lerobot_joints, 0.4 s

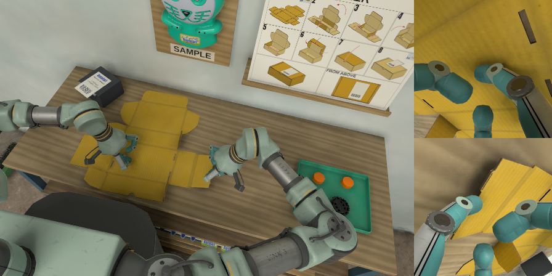R joints 62 62 -70 110 -109 84 108, 432 -243 40, -1 45 -89, -1 89 45, 15, tips 0 -9 151, 16 10 108, -16 10 108. L joints 71 33 -86 113 -129 86 145, 429 47 15, 1 -31 -95, -1 95 -31, 10, tips 0 -1 146, 17 -10 108, -16 -9 109. Torso joints 343. Base. Camera 13 -274 884, 54 7 -84, 19 -98 4
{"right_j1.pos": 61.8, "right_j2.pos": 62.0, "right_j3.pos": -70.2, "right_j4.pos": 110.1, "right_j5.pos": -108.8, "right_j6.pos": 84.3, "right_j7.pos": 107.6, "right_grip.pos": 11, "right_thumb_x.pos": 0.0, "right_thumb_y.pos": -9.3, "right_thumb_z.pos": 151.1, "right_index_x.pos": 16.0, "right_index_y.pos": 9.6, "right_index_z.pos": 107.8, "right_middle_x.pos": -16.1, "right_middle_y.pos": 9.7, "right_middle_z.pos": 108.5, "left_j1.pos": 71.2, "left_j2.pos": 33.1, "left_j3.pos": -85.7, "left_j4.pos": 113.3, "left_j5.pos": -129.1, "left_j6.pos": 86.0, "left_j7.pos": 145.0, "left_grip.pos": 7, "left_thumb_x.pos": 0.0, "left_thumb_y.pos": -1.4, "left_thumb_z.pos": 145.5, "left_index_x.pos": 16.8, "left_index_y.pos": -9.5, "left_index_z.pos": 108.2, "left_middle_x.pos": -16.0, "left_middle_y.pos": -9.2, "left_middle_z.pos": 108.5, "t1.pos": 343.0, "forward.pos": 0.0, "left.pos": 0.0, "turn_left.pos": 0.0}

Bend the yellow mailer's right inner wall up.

{"right_j1.pos": 64.2, "right_j2.pos": 59.6, "right_j3.pos": -69.6, "right_j4.pos": 112.2, "right_j5.pos": -109.6, "right_j6.pos": 86.6, "right_j7.pos": 111.6, "right_grip.pos": 1, "right_thumb_x.pos": 0.0, "right_thumb_y.pos": 2.4, "right_thumb_z.pos": 145.9, "right_index_x.pos": 16.3, "right_index_y.pos": 9.8, "right_index_z.pos": 108.4, "right_middle_x.pos": -16.6, "right_middle_y.pos": 9.3, "right_middle_z.pos": 109.1, "left_j1.pos": 70.3, "left_j2.pos": 32.9, "left_j3.pos": -86.4, "left_j4.pos": 112.3, "left_j5.pos": -129.6, "left_j6.pos": 85.5, "left_j7.pos": 144.7, "left_grip.pos": 18, "left_thumb_x.pos": 0.0, "left_thumb_y.pos": 23.8, "left_thumb_z.pos": 155.5, "left_index_x.pos": 16.6, "left_index_y.pos": -9.5, "left_index_z.pos": 108.9, "left_middle_x.pos": -16.4, "left_middle_y.pos": -9.3, "left_middle_z.pos": 109.2, "t1.pos": 342.4, "forward.pos": 0.0, "left.pos": 0.0, "turn_left.pos": 0.0}
